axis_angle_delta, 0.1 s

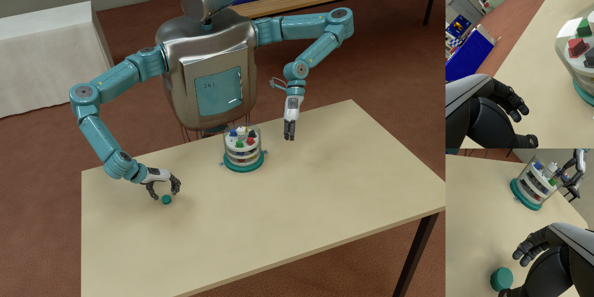R 485 -355 42, 1 1 -100, -1 100 1, 47, tips 15 16 124, 24 78 126, 6 77 126. L 484 135 111, 0 0 -100, -85 53 0, 29, tips 15 -24 124, 24 -69 125, 7 -69 125. Base. Camera 1399 -414 941, -74 23 -64, 38 92 -10

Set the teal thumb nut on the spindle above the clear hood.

right position: -0.1 0.0 -0.4; rotation: -0.66 0.26 -0.71 0.7; thumb: 0.0 0.0 0.0; index: 0.0 0.0 0.0; middle: 0.0 0.0 0.0
left position: 0.0 0.0 0.0; gripper: 3.0; thumb: 0.0 0.0 0.0; index: 0.0 0.0 0.0; middle: 0.0 0.0 0.0
base: 0.0 0.0 0.0
